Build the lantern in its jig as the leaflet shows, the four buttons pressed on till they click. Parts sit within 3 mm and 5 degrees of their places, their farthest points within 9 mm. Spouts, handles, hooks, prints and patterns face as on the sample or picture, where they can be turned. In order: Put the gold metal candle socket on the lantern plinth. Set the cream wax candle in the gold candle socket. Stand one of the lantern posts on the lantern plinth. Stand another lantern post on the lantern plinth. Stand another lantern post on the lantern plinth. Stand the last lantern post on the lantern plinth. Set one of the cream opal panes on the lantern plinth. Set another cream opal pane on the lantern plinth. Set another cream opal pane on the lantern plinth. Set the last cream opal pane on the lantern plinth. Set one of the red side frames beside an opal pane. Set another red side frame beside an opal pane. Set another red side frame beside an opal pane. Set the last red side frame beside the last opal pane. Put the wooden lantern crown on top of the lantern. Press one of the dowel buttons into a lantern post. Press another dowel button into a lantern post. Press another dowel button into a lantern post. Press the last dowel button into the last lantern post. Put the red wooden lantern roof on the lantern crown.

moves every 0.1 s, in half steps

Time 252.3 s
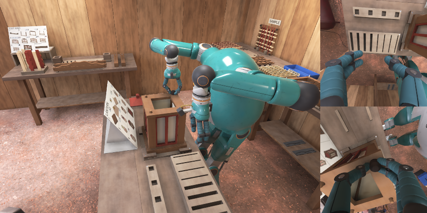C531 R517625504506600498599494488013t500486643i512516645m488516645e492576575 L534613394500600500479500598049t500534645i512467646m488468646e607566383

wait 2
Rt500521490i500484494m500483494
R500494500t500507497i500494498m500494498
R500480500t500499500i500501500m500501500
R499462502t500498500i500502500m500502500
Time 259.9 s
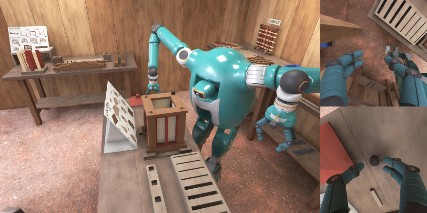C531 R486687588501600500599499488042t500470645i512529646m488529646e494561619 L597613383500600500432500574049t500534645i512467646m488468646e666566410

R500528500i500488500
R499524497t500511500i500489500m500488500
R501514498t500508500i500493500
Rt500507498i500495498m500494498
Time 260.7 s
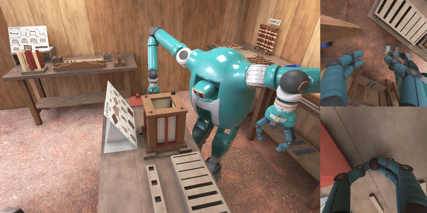C531 R486691587501600500599499488015t500484644i512516645m488516646e490565618 L597613383500600500432500574049t500534645i512467646m488468646e666566410

hold
hold
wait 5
R500484500
R497466497
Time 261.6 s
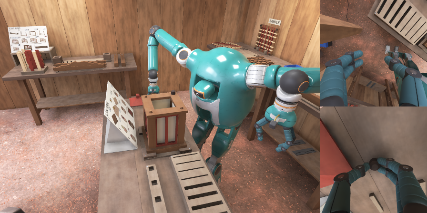C531 R486690587501600500599499488015t500484644i512516645m488516646e491564618 L597613383500600500432500574049t500534645i512467646m488468646e666566410

R487450481e533472510
R473440462
R459442440
R451450425
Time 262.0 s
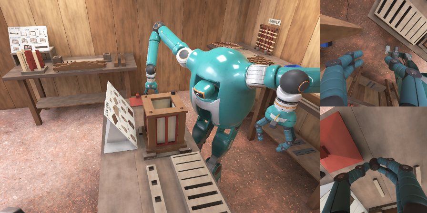C531 R481678580500600500599500488015t500484644i512516645m488516646e496559619 L597612383500600500432500574049t500534645i512467646m488468646e666566410

R447454419
R448454417
R452450417
R459446416
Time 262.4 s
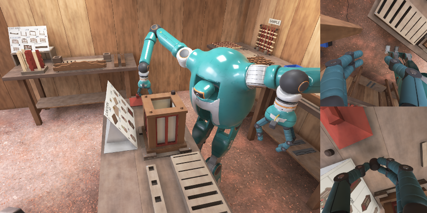C531 R470668562501600500599499488015t500484644i512516645m488516646e490564616 L597613383500600500432500574049t500534645i512467646m488468646e666566410

R470442416
R481438415
R494434416
R504430418
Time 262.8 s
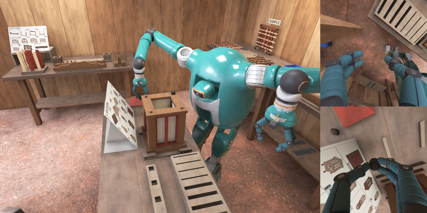C531 R466654544501600500599499488015t500484644i512516645m488516646e481568611 L597612383500600500432500574049t500534645i512467646m488468646e666566410

R514428421
R523428425
R530428428e463504446
R535428428
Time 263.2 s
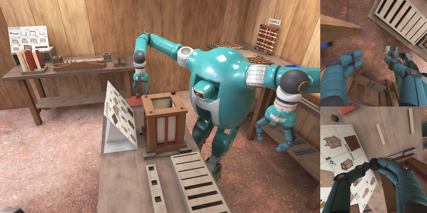C531 R470639528501600500599499488015t500484644i512516645m488516646e473571601 L597612383500600500432500574049t500534645i512467646m488468646e666566410

R540428430
R545432430500502500500
R547436429
R550440428
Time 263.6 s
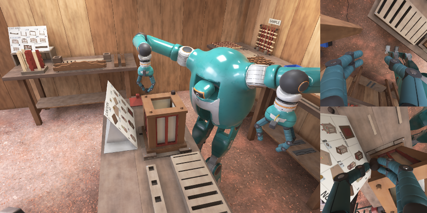C531 R480624512500600500599500488015t500484644i512516645m488516646e466570585 L597613383500600500432500574049t500534645i512467646m488468646e666566410

R555444426
R560448426e486476399
R564456426
R567462425
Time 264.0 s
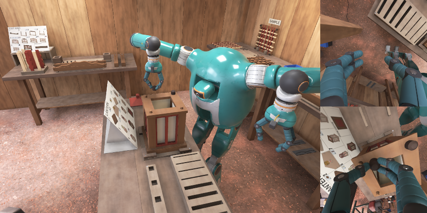C531 R492613497500600500599500488015t500484644i512516645m488516646e462566563 L597613383500600500432500574049t500534645i512467646m488468646e666566410

R571472425
R575478426
R577484427e525480397
R578490425e534476401
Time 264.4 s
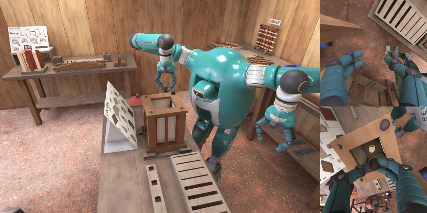C531 R506608483500600500599500488015t500484644i512516645m488516646e466562540 L597613383500600500432500574049t500534645i512467646m488468646e666566410

R579492426
R575498431
R557524447
R537550466
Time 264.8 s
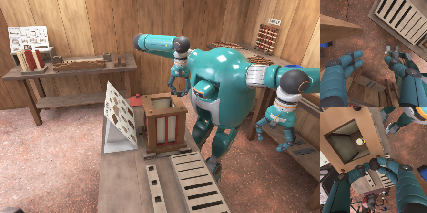C531 R523608466500600501599500488015t500484644i512516645m488516646e474560520 L597613383500600500432500574049t500534645i512467646m488468646e666566410

R516552485
R504538495
R500518500t500527486m500476489
hold
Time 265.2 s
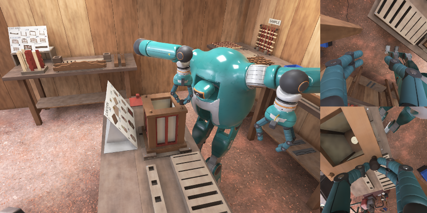C531 R526617464501600500599499488015t500484644i512516645m488516646e474565517 L597612383500600500432500574049t500534645i512467646m488468646e666566410

hold
hold
hold
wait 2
R500514500500500496500
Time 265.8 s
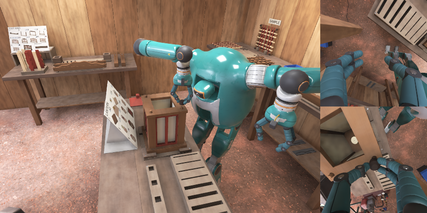C531 R526617464501600500599499488015t500484644i512516645m488516646e474565517 L597612383500600500432500574049t500534645i512467646m488468646e666566410

R498524499501500492500
R498524499
R500516500501500498500
R502514501
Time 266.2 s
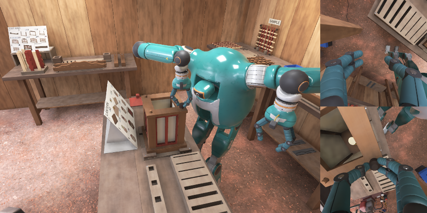C531 R525621464504600501599496488015t500484644i512516645m488516646e473568518 L597613383500600500432500574049t500534645i512467646m488468646e666566410

R500514500
R500516500
R500514500e500502500
R500514500
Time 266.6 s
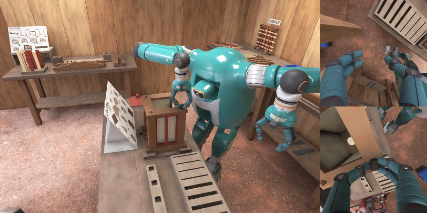C531 R525623464504600501599496488015t500484644i512516645m488516646e473569518 L597612383500600500432500574049t500534645i512467646m488468646e666566410

R500520500
R500522500
Rt500527485m500477490
R499512502
R499504502
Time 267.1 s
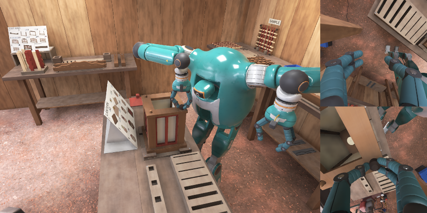C531 R526624464505600500599495488015t500484644i512516645m488516645e473569518 L597613383500600500432500574049t500534645i512467646m488468646e666566410

R500502500
hold
hold
hold
